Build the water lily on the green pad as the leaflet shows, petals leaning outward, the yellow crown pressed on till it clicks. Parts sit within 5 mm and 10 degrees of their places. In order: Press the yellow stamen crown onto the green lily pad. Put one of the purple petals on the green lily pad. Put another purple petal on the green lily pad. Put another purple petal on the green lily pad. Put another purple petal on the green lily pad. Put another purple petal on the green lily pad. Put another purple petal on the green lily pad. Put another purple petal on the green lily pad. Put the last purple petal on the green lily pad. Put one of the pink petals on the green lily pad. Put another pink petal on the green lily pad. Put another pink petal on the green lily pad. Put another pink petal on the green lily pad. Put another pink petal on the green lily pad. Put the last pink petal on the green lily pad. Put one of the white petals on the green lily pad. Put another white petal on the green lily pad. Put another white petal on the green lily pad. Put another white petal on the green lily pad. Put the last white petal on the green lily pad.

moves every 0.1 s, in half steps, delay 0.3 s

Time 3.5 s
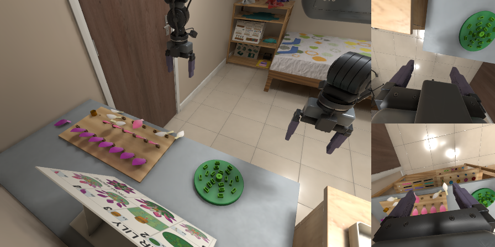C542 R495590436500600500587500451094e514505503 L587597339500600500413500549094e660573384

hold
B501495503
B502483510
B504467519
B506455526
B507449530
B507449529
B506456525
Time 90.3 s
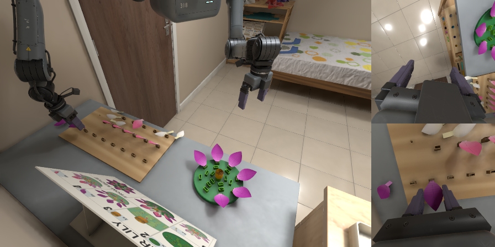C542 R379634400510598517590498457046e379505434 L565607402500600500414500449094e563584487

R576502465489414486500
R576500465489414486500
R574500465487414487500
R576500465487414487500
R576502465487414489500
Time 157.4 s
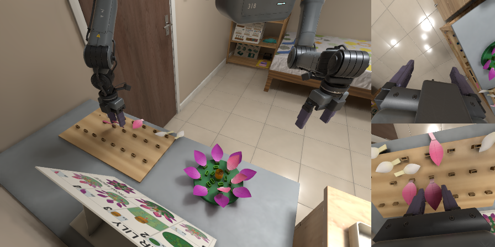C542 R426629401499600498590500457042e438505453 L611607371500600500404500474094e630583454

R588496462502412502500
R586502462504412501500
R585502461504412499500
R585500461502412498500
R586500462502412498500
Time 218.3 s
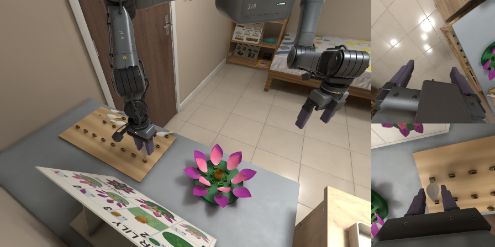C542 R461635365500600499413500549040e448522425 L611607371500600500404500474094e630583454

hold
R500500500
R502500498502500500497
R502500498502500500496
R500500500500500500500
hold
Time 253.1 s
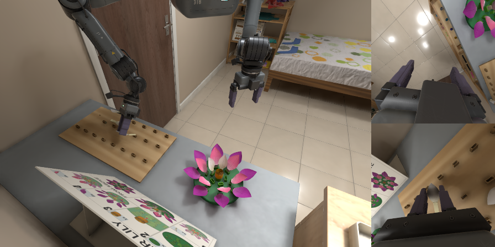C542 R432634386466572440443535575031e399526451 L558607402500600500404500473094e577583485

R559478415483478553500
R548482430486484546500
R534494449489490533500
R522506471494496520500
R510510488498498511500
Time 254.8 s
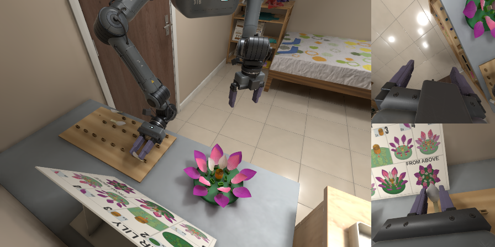C542 R454631354453528416413499549031e437540423 L558607402500600500404500473094e577583485

R503504505
R506498509
R507496511
R507496511
R507498513
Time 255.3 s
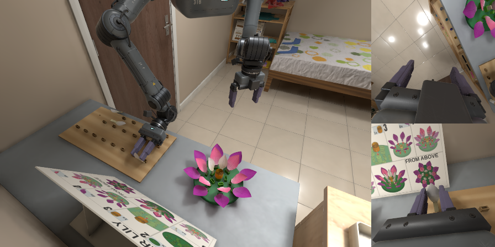C542 R455633355453527416413500549031e438541423 L558607402500600500404500473094e577583485

R507498515
R507498515
R507500513
R507500511
R504500507
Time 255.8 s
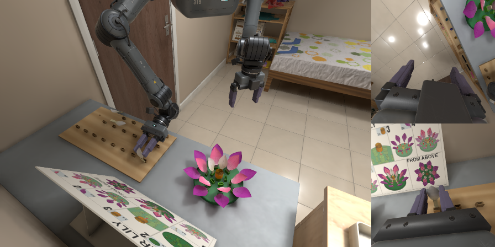C542 R457632359453527416413500549031e437541424 L558607402500600500404500473094e577583485

hold
R500496500
R500490498
R499484496
R500482498
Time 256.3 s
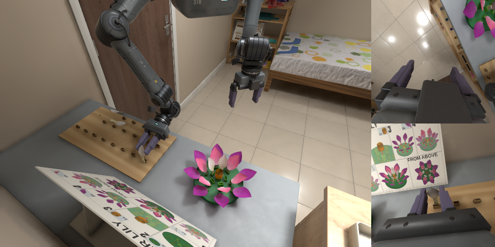C542 R458632361453527416413500549031e437542424 L558607402500600500404500473094e577583485

R503488505497500503500
R507492511495500503500
R507498511495500503500
R506498507
R503500503498500500500
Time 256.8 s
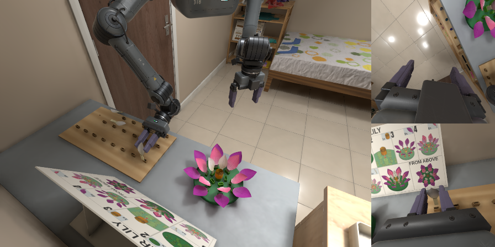C542 R458628361453525416413499549031e435540424 L558607402500600500404500473094e577583485

R500500502498500500500
hold
hold
hold
R500504502497500503500
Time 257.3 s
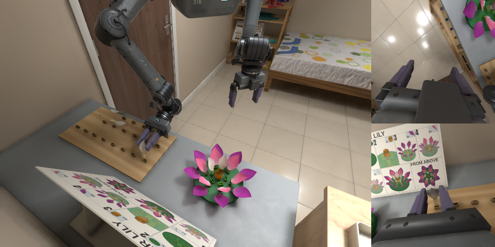C542 R459628363453523415413500549031e437541424 L558607402500600500404500473094e577583485

R502506502495502503500
R504510501496502501500
R504512499
R500514500498500500500
R498514502
R500514502
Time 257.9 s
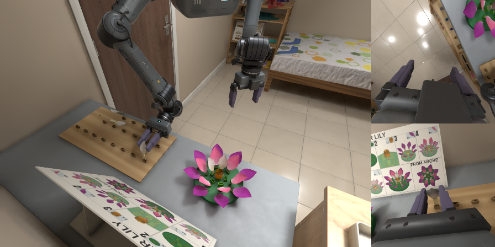C542 R459629363452520415413500549031e439543424 L558607402500600500404500473094e577583485

R502514500
hold
R500504500
hold
hold
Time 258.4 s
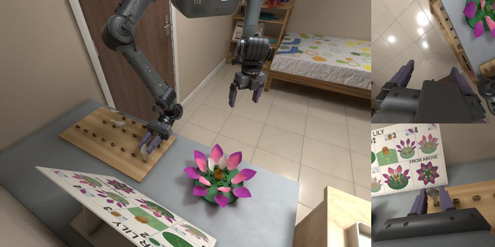C542 R459633363451519415413500549031e441546424 L558607402500600500404500473094e577583485

R500500500500500500515
hold
hold
hold
hold
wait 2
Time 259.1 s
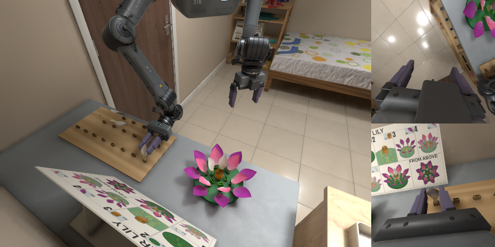C542 R459633363451519415413500549037e442546424 L558607402500600500404500473094e577583485

hold
R500502500509500494500
R500504500520500489500
R498506498531500483500
R500510500540500477500
R503510503545500474500
R503510505547498473500
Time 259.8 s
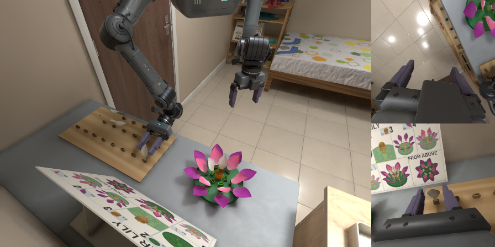C542 R460634363452527416413500550046e438544425 L558607402500600500404500473094e577583485

R503506503549498471500
R503502503551500470500
R501500504551500470500
R501500504551500470500
R500498502549502473500
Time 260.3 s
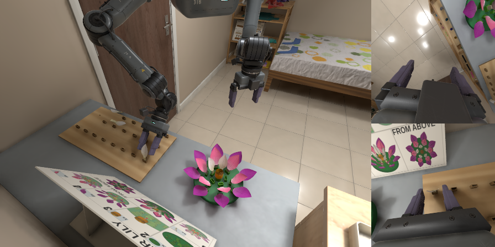C542 R460637364465569437413500549046e422544434 L558607402500600500404500473094e577583485

R502496502547502473497
R504496501542500476500
R502498502534500480500
R502498500524500487500
R500498500516500490497
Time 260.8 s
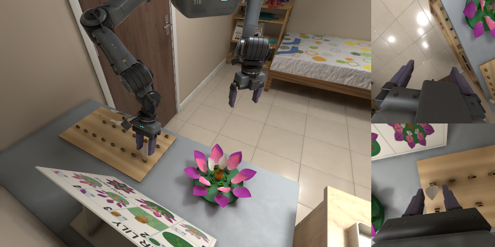C542 R460636365487596477413500549046e423541432 L558607402500600500404500473094e577583485

R500498500511500493500
R500500500505500497500
hold
R500500500502500500500
hold
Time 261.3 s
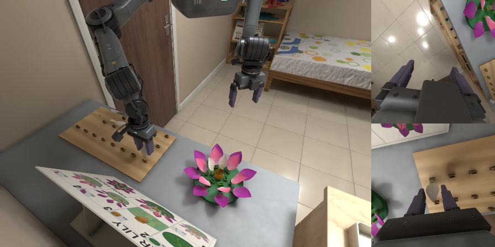C542 R460635365500600498413500549040e430540427 L558607402500600500404500473094e577583485

R500500500
hold
hold
R500500500500500500497
R500500500500500500496
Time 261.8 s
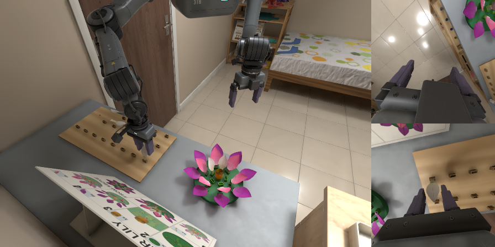C542 R461636365500600500413500549040e431540427 L558607402500600500404500473094e577583485

hold
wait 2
R500500498500500500497
hold
R500500500500500500497
hold
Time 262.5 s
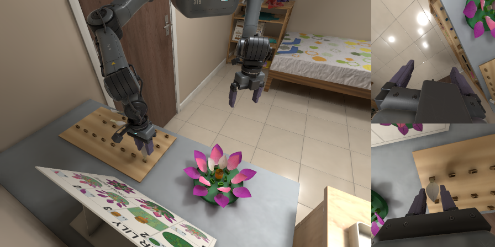C542 R461636365500600500413500549033e431540427 L558607402500600500404500473094e577583485

hold
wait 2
R500484500
R500464500
R500444498e483468498
R500436500e481454496
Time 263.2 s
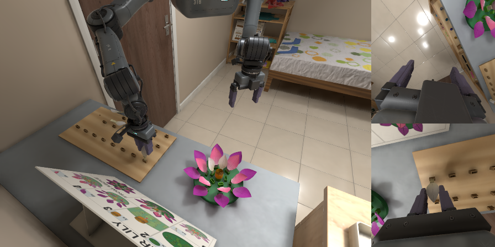C542 R461636365500600500413500549031e431540427 L558607402500600500404500473094e577583485

R500436500e483452496
R500442500e487458497
R500456500e493464495
R500470500e495470497
R500484500
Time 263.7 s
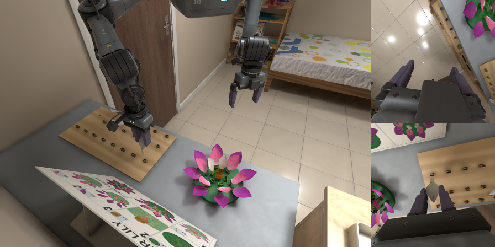C542 R461621365500600499413500549031e426531426 L558607402500600500404500473094e577583485

hold
hold
R500500500
B501501500
B505506500
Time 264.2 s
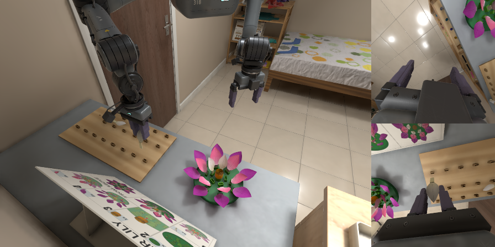C542 R461614365500600500413500549031e425525425 L558607402500600500404500473094e577583485

B514514500
B523523500
B531532501
B537539501
B542543500
B543544500
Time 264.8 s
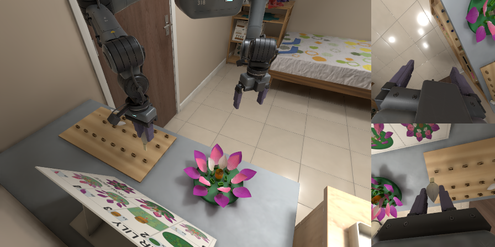C542 R467614362500600500413500549031e432525422 L564607399500600500404500473094e584583481

B541542501
B537538501
B532533500
B524525500
B515516500
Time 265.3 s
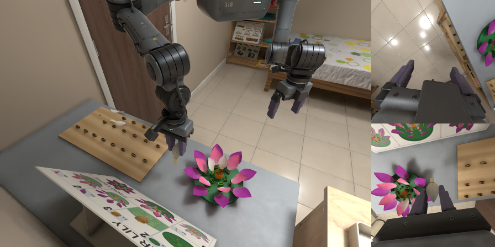C542 R496614346500600500413500549031e460525406 L593607383500600500404500473094e612583466

B506506500
hold
hold
hold
hold
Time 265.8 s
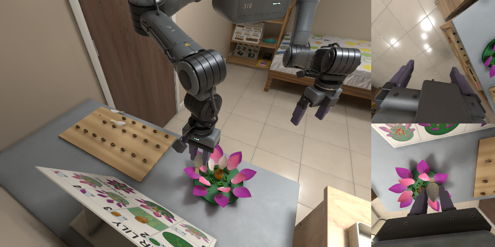C542 R511614338500600500413500549031e475525398 L608607375500600500404500473094e626583458

hold
hold
R515502501500516500500e507494494
R533504501500536498500e515486486
R549506499500556498500e523492485
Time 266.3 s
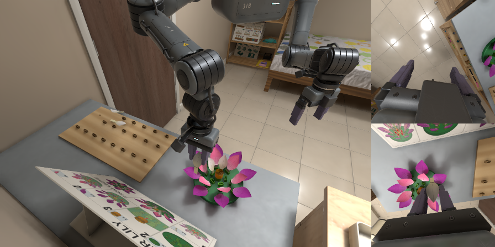C542 R510614338500600500413500549031e474525398 L607607376500600500404500473094e626583459

R562510501500572498500e533500480
R570512503502580498500e537502482
R574510502502584498500
R572510500502582498500
R564512502502574498500e540516485
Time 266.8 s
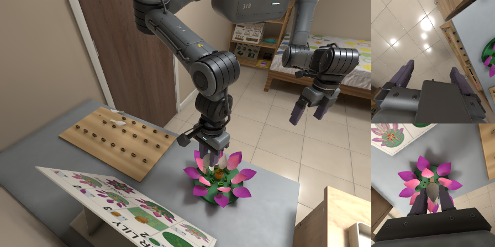C542 R520616339501600500439501579031e479524395 L607607375500600500404500473094e626583458

R548522502502556498500e532508489
R531534501502536498500e527512492
R515540501500518498500
R504538499500506500500
R498524500
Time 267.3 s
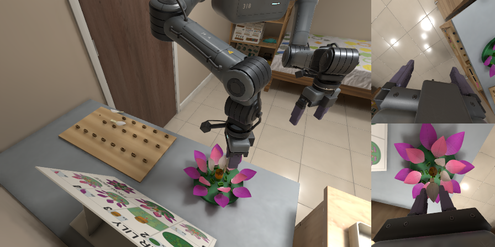C542 R538619339503600500504500600031e490527391 L607607375500600500404500473094e626583458

R500512500
R500506500
R500504500
hold
hold
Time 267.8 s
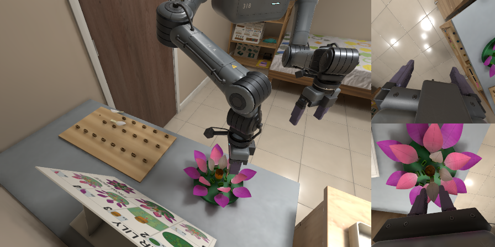C542 R540627339503600500512500599031e493531391 L607607375500600500404500473094e626583459

R500506500
R500512500498500498500
R500516500
R498516500
R500518500
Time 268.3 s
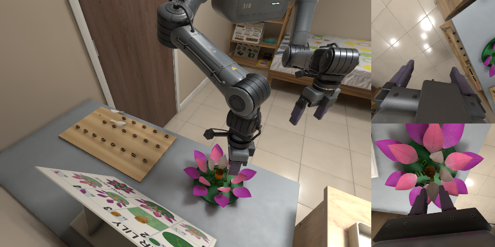C542 R540629339504600500512500599031e493531391 L607607375500600500404500473094e626583459

R500516500
R500510500
hold
hold
R500500500500502500504
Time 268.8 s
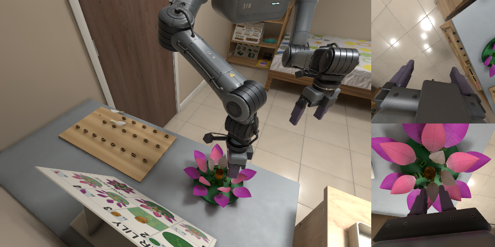C542 R540633339504600499512501599031e494534391 L607607375500600500404500473094e626583459

hold
hold
hold
hold
hold
R496478501
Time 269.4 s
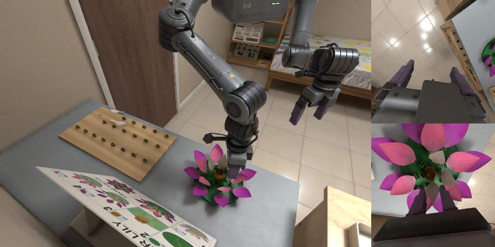C542 R540633339504600499513501599035e494534391 L607607375500600500404500473094e626583459

R489456507500502500497
R466444520500510500500
R441446538502520500500
R418464553504528499500
R405484560504534501497
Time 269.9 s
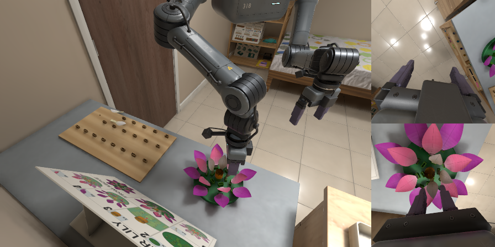C542 R538627340504600498515501599035e491532392 L607607375500600500404500473094e626583459

R400496565502536502500
R400500567502536500497e412482567
R398500566502536500500
R400500565502536500497
R400502565502534502500
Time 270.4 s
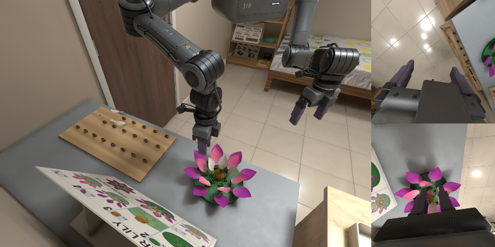C542 R513620356503600499543500590026e466527404 L607607375500600500404500473094e626583459

R400502565502534502497
R399500563502536500500
R398500566502536500497
R400500565502536500500
R402500565500536502497
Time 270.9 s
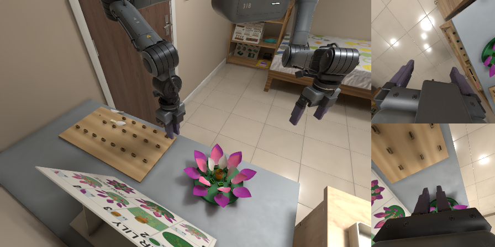C542 R485621373502600499571499571020e446521425 L607607375500600500404500473094e626583459

R402500565500534502500
R400500565502534500497
R397500564500536500500e484472575
R397500564500536502497e489476570
R402500565500536500500
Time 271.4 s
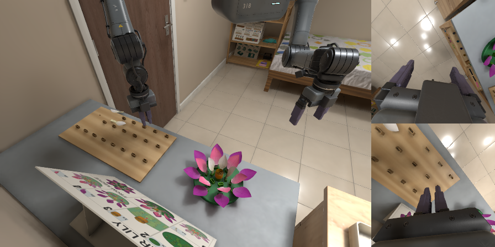C542 R458621391502600500590499543011e436512447 L607607376500600500404500473094e626583459

R400500565500536500497
R400500567500534502500
R400500565502534502500
R400506565502536502500
R403516562500534502500
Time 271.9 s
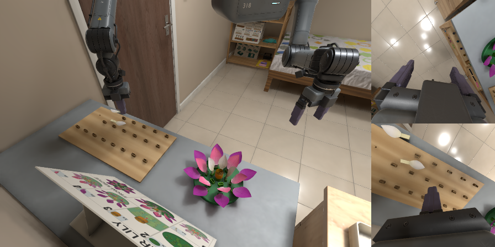C542 R429621409501600499600499510000e433504465 L607607375500600500404500473094e626583459

R418542553498530500500
R435570541498524500500
R464580522500512502500
R486576509500504502500e500544455
R498560500
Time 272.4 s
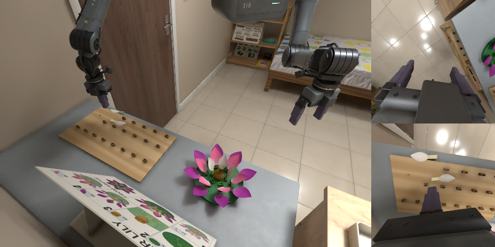C542 R404627425501600500598499479000e433503470 L607607376500600500404500473094e626583459

R500540498
R500524500
R502514500e502500483
R500506500e503496485
R500502500
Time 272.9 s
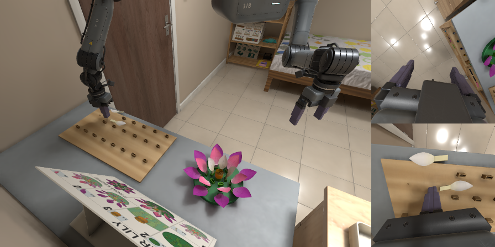C542 R401644427500600500597500475000e434512459 L607607376500600500404500473094e626583459

hold
R500502500
hold
hold
R500506500
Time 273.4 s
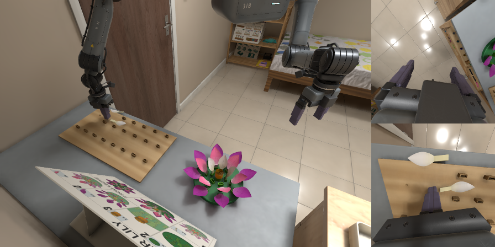C542 R401645427500600500597500475000e434512456 L607607375500600500404500473094e626583459

R500514500
R500516500
R502514498
R512510497e501500485
R523504493
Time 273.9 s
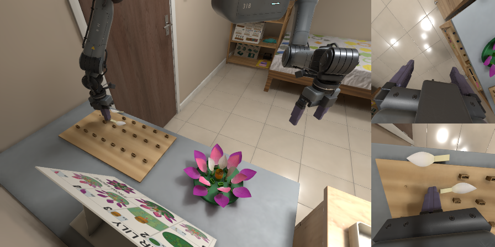C542 R401647427500600500597500475000e434513455 L607607375500600500404500473094e626583459

R525500494
R527500492
R525500492
R525498492
R514490497
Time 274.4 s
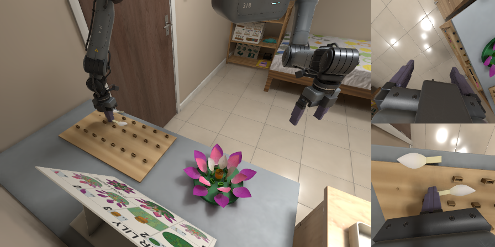C542 R405649426500600500597500475000e435513452 L607607375500600500404500473094e626583459

R500482500
R495482503
R498488500
hold
R500498500
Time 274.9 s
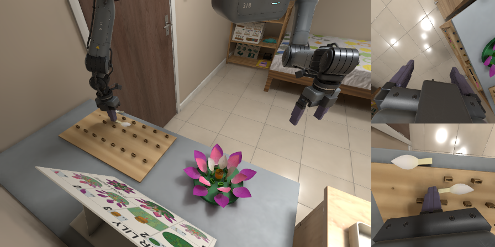C542 R409646425500600500597500475000e434511455 L607607375500600500404500473094e626583459

hold
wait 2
R502490500500486500540
R503480497500468500540
R505482497500446500540
R509490496500428500540
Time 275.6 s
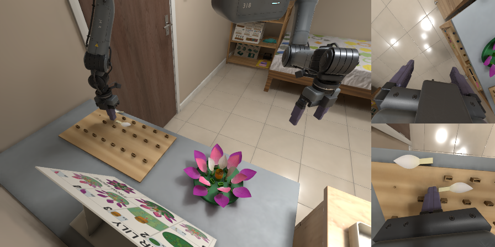C542 R409645425500600500597500475000e434510456 L607607375500600500404500473094e626583459

R511496495502418500540
R511496495502412500536
R511496495500410500500
R511498495500410500500
R511498495500408500500
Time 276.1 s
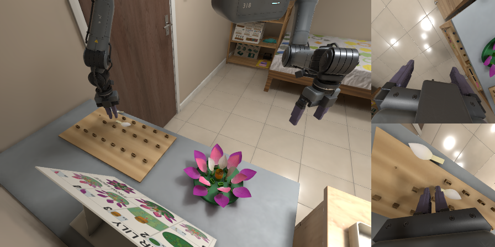C542 R410641424500600500596500529022e434507457 L607607376500600500404500473094e626583459

R511496495500410500500
R511496495500410500500
R511498495500408500500
R511498495500408500500
R511496495500410500500
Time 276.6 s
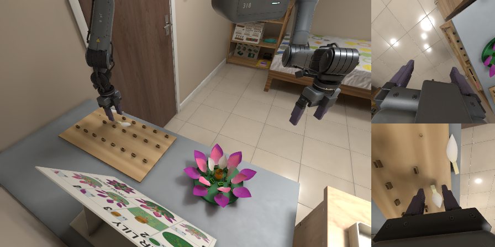C542 R414640423500600500540500592044e434505456 L607607375500600500404500473094e626583459

R511496495500410500500
R511498495500410500500
R511498495500410500500
R511496495500410500500
R509496496500408500500e500496502
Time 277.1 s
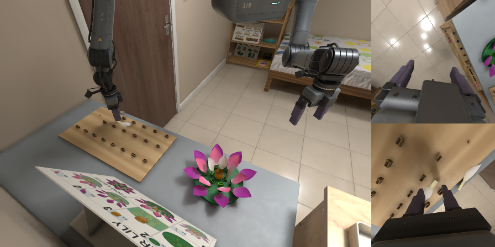C542 R417639421500600500456500590044e435503454 L607607375500600500404500473094e626583459

R509498496500410500500e500502500
R511496493500410500500
R511496495502410500500
R511496495502410500500
R511498495500408500500
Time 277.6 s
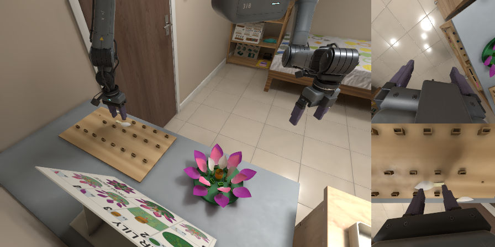C542 R420639420500600500403500524044e435502453 L607607376500600500404500473094e626583459

R511498495500410500500
R511498495500414500500
R509498496500422500500
R505502497500436500500
R505508497500454500500
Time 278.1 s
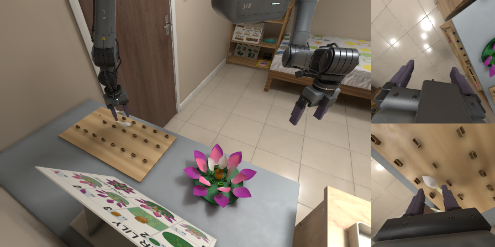C542 R423638419500600500419500442044e436501452 L607607375500600500404500473094e626583458

R504512499500470500500
R502512500500484498500
R500510500
R500506500
hold
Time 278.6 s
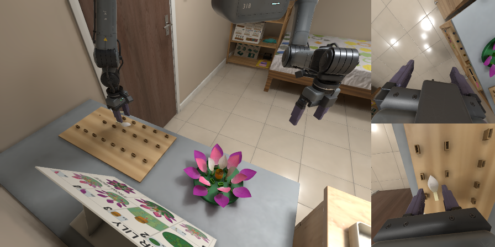C542 R425639418500600500460500408044e436501450 L607607375500600500404500473094e626583458

hold
R498500500500518502497
R495500503500536502496
R493498504500556500500e497502513
R491496504500572500500e497502513
